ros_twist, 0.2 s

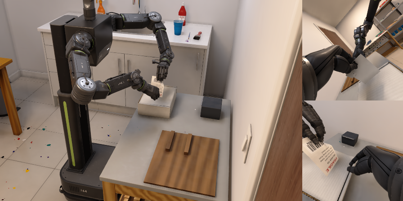R 449 -112 956, 0 53 -85, 100 1 0, 0, tips 13 31 105, 13 48 105, 5 37 63, -9 34 56, -18 33 50. L 449 -7 1009, 0 -67 -74, -1 74 -67, 0, tips 13 -36 103, 18 -43 106, 3 -42 106, -10 -33 100, -23 -40 92. Base. Camera 735 -1486 1763, -19 84 -51, 97 23 2

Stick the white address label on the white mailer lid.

right_twist: {linear: {x: 0.000, y: 0.000, z: 0.000}, angular: {x: 0.00, y: 0.00, z: 0.00}}
right_gripper: {position: 0.000}
right_thumb: {thumb_x: 0.000, thumb_y: 0.000, thumb_z: 0.000}
right_index: {index_x: 0.000, index_y: 0.000, index_z: 0.000}
right_middle: {middle_x: 0.000, middle_y: 0.000, middle_z: 0.000}
right_ring: {ring_x: 0.000, ring_y: 0.000, ring_z: 0.000}
right_little: {little_x: 0.000, little_y: 0.000, little_z: 0.000}
left_twist: {linear: {x: 0.000, y: -0.001, z: -0.040}, angular: {x: 0.00, y: 0.00, z: -0.02}}
left_gripper: {position: 0.000}
left_thumb: {thumb_x: 0.000, thumb_y: 0.000, thumb_z: 0.000}
left_index: {index_x: 0.000, index_y: 0.000, index_z: 0.000}
left_middle: {middle_x: 0.000, middle_y: 0.000, middle_z: 0.000}
left_ring: {ring_x: 0.000, ring_y: 0.000, ring_z: 0.000}
left_little: {little_x: 0.000, little_y: 0.000, little_z: 0.000}
cmd_vel: {linear: {x: 0.000, y: 0.000}, angular: {z: 0.00}}
